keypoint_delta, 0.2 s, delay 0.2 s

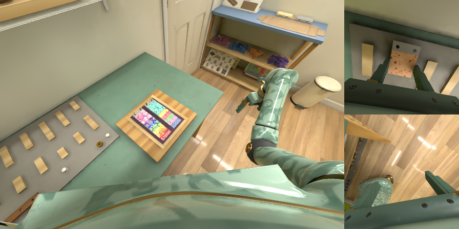R 415 516 342, 0 100 0, 99 0 11, 110. L -788 494 63, -1 100 -1, 63 1 78, 57. Base. Camera 531, 0 86 52, 100 0 0

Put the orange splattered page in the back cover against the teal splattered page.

R500500500 L543470544496499493507500509 B500500500
